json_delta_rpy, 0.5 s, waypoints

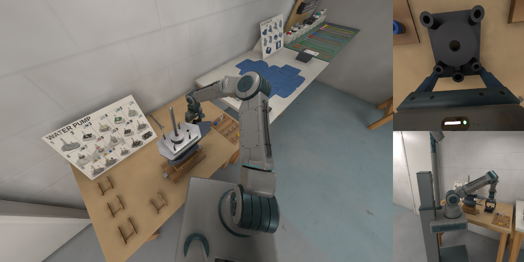R 567 267 22, 1 0 -100, -78 63 0, 100. Base. Head 9 55. Camera -5 161 741, 57 9 -82, 15 -99 0

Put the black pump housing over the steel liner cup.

{"arm": {"position": {"x": -8.0, "y": 21.4, "z": 197.3}, "rotation": {"roll": -0.1, "pitch": 0.4, "yaw": -33.0}, "grip": 0.83}, "base": {"forward": -0.1, "left": 0.0, "turn_left": 0.0}}
